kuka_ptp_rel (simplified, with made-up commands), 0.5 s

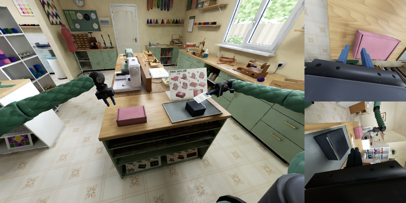R joints 79 78 -93 75 -16 90 -14, 709 -626 175, -2 96 -28, 0 28 96, 0. L joints 77 40 -75 100 87 -89 55, 799 126 151, -1 -18 -98, -6 -98 18, 36. Torso joints 681. Base. Head -14 36. Camera 148 -26 615, 78 -19 -60, -24 -97 0

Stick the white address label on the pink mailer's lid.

R: PTP_REL {A1 0.02, A2 0.22, A3 0.08, A4 0.36, A5 -0.04, A6 -0.11, A7 0.12}
R: GRIP(0.0)
